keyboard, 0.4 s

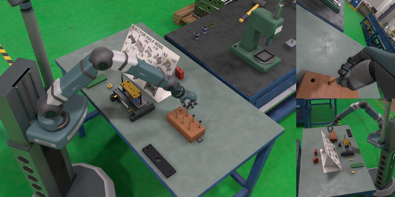R 197 1287 1167, 0 100 0, 98 0 21, 5, tips 16 36 125, 24 56 126, 6 57 125. Base. Camera 1411, 0 72 69, 100 1 0

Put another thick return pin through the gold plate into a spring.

> a15 r56 w15 q2 x5
